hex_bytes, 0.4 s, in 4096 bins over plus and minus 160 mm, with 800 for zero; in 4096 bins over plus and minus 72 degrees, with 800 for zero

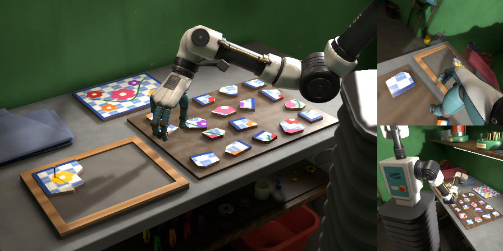R -47 674 1165, -3 100 -3, -62 -5 -79, 62, tips 15 8 124, 24 85 126, 6 86 125, -10 40 66, -21 39 59. Base. Camera 1599, 0 49 87, 100 1 0

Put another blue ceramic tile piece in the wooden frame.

77F2897C68127FF857583800800800800800800800800800800800800800800800800800800
